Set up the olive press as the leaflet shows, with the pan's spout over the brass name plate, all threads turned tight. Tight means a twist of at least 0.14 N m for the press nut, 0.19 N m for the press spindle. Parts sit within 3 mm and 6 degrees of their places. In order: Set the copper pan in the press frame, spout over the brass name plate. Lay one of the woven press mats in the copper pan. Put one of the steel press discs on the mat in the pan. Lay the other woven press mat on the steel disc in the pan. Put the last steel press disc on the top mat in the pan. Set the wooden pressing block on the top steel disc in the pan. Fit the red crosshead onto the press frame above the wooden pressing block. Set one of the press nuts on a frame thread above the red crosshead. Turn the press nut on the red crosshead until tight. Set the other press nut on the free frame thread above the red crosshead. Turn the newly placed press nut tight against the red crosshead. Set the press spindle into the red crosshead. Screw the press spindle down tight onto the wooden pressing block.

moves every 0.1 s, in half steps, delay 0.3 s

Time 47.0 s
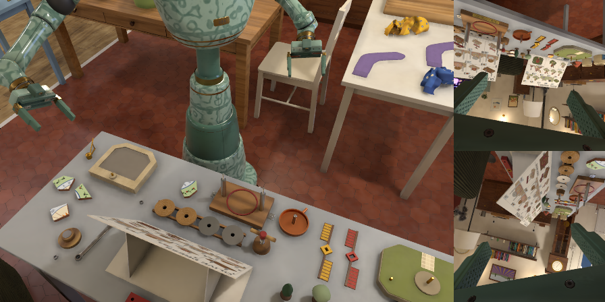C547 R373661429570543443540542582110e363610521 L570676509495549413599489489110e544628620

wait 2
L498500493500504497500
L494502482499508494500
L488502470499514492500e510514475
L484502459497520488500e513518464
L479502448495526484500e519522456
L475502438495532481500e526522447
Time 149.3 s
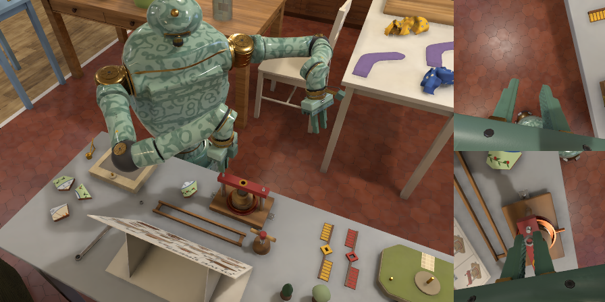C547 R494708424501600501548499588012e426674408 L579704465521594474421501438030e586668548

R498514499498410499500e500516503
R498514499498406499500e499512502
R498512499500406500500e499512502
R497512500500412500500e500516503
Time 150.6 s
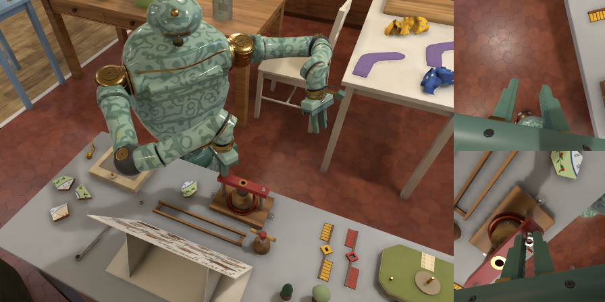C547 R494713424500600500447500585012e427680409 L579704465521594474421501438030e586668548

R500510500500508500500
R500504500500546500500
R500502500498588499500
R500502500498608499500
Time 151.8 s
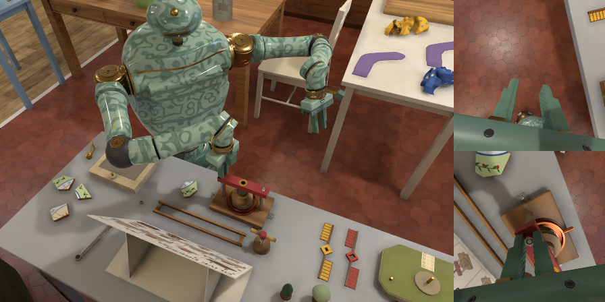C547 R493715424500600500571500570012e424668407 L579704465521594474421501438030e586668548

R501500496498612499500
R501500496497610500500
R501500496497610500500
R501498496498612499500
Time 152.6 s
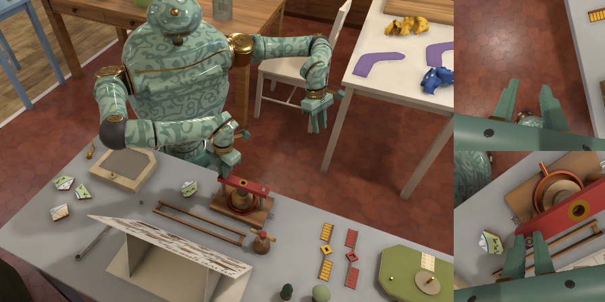C547 R494715425500600501557501418012e425648409 L579704465521594473421501438030e586668548

R501498496498612499500
R501496496498610499500
R501496496498610499500
R501496496497610500500
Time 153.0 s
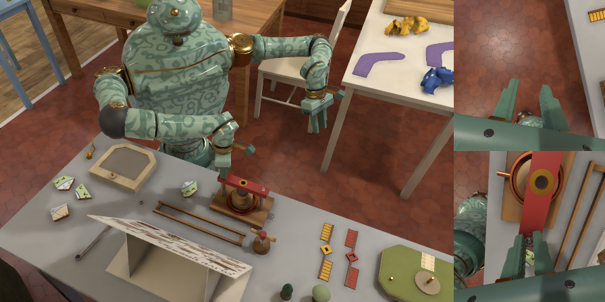C547 R494716425499600501488501401012e426641411 L579704465521594473421501438030e586668548

R499496494497612500500
R499496494498612499500e508470519
R501496496496604499500e501490506
R501496496496564499500
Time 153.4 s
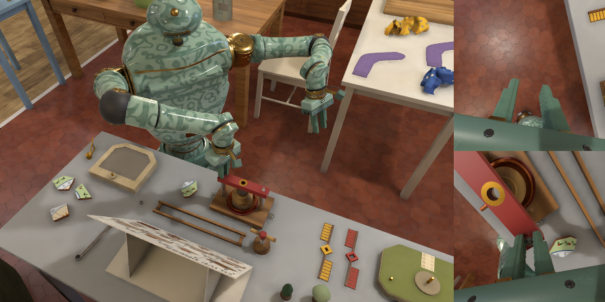C547 R494716425499600501420500440012e428633415 L579704465521594474421501438030e586668548

R502496494498524499500
hold
hold
R502496494498498499512
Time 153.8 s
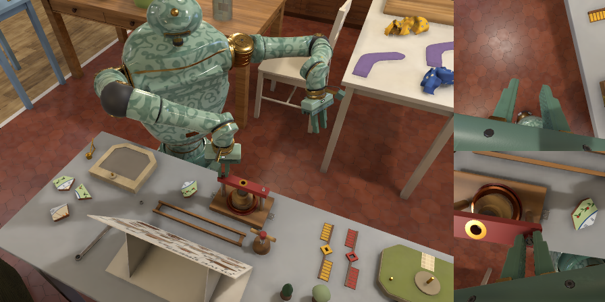C547 R494716425499600501400499505012e429630417 L579704465521594473421501438030e586668548

hold
hold
R499498502
R498498503500492500500
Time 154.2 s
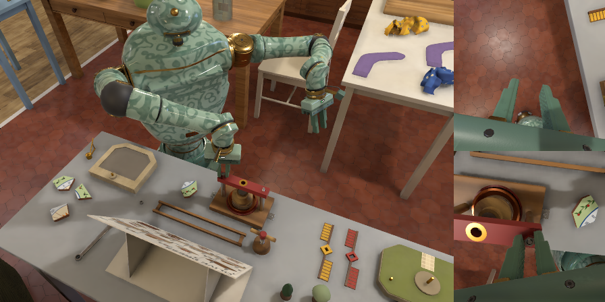C547 R494715424500600501400500507024e429630417 L580704465521594474421501438030e586668548

R499498502500456500500
R499500502500414500500
R499500502499396502500
R499500502499392502500
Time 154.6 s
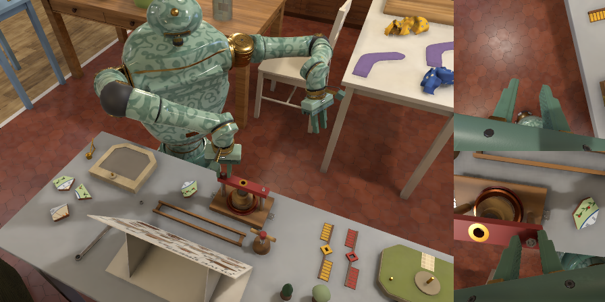C547 R494715424500600500400500505024e429630417 L580704465521594474421500438030e586668548

R499500504502392501500
R499500502502392501500
R499500502500392500500
R499500502500392500500
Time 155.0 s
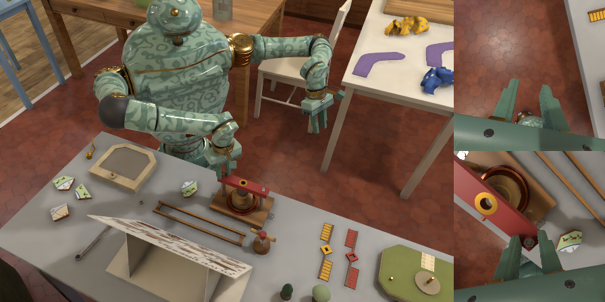C547 R494715424500600500421500439024e426638413 L579704465521594474421500438030e586668548

R499500504500392500500
R499500502500392500500
R499500502500390500500
R499498502499390502500
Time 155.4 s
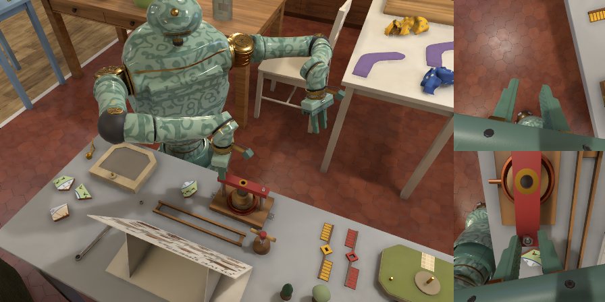C547 R494715424500600500499500400024e424649409 L579704465521594474421500438030e586668548

R500498503499392502500
R500500503500392500500
R500500500502392501500
R500500500502392501500
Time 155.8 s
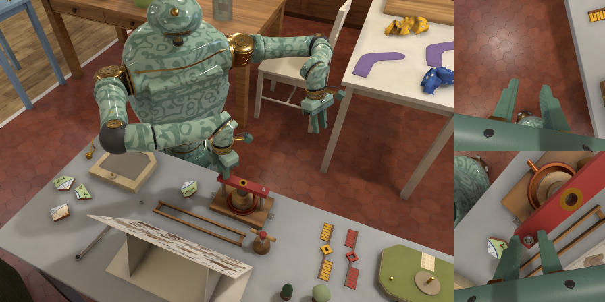C547 R494715424500600500564500424024e424655407 L579704465521594474421501438030e586668548

R499500502500392500500
R499500502500392500500
R499498502500392500500e505544504
R500500500500392500500
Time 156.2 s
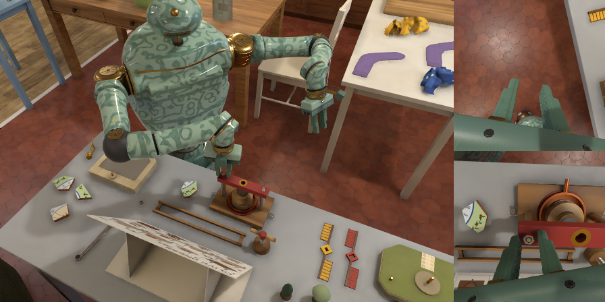C547 R494715424499600501600501503024e424665407 L580704465521594474421500438030e586668548

R500500500500392500500
R499500502500392500500
R499500502500392500500
R499500502502392501500
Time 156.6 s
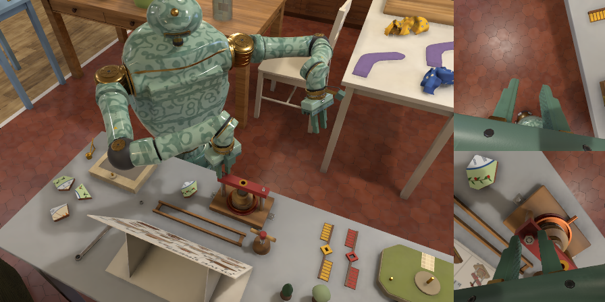C547 R494715424500600500574500567024e425672408 L580704465521594474421500438030e586668548

R502498501502392501500
R500498500500400500500e503510502
R499500502500436500500
R499500502500476500500
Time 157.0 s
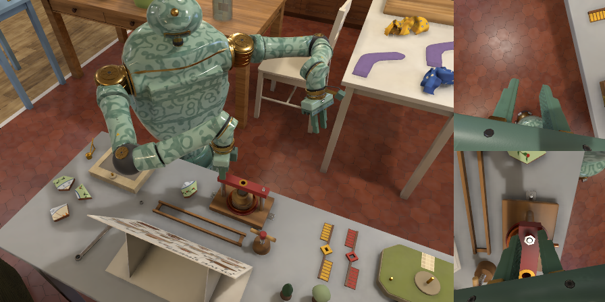C547 R494715424500600500503500600024e426679409 L579704465521594474421500438030e586668548

hold
hold
R500498500500502500484
hold
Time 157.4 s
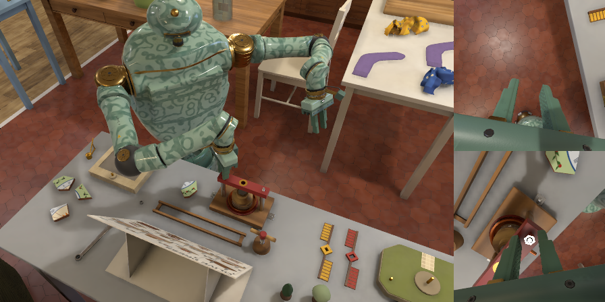C547 R494715424500600500455500590024e427681410 L579704465521594474421500438030e586668548

hold
hold
R498500499500508500496
R498500499498544499500
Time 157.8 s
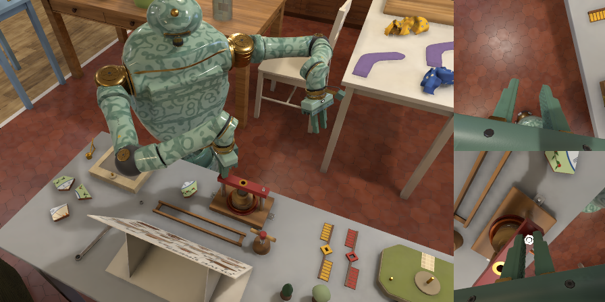C547 R494715424499600500456500590012e427681410 L579704465521594474421501438030e586668548

R498500499498584499500
R498500499500606500500
R498500499499610502500
R498500499499610502500
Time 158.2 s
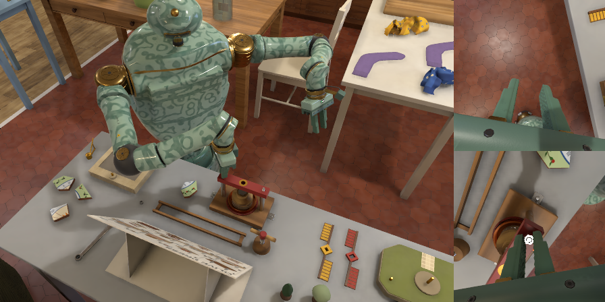C547 R494715424500600500476500597012e426680409 L579704465521594474421500438030e586668548

R498500499497610500500
R499500502497610500500
R499500502500610500500
R499500502500608500500
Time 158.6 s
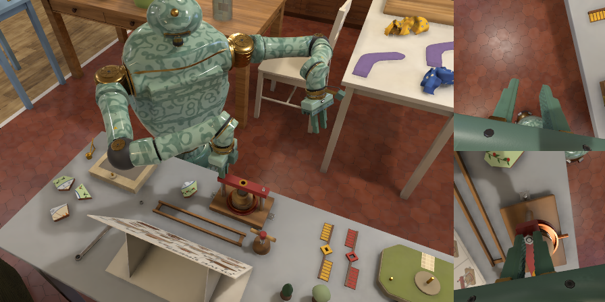C547 R494715424500600501554500584012e425671407 L579704465521594474421501438030e586668548

R499500502500608500500
R499502502500608500500e499468502
R500502500499608502500
R500502500499608502500
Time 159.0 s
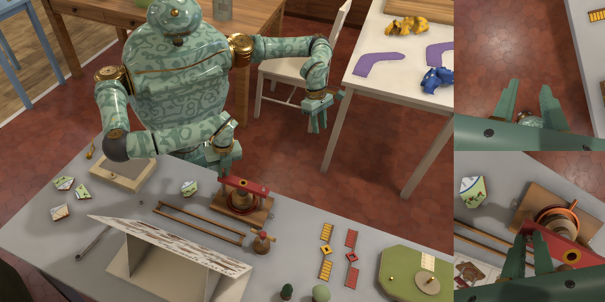C547 R494715424500600500598500519012e424662407 L579704465521594474421501438030e586668548

R500502500500610500500
R500502500498610499500
R500502500498608499500
R500502500500608500500
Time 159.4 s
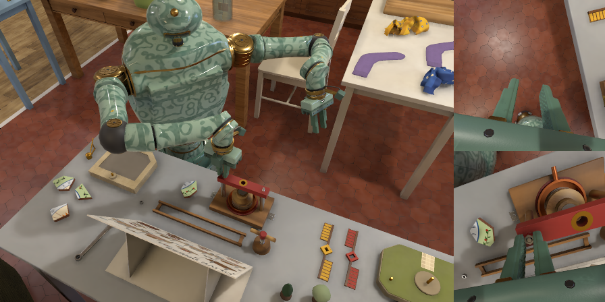C547 R493715424500600500582500442012e424654408 L579704465521594473421501438030e586668548

R500502500500608500500
R501502498498608499500
R501502498497608500500
R501500498500608500500
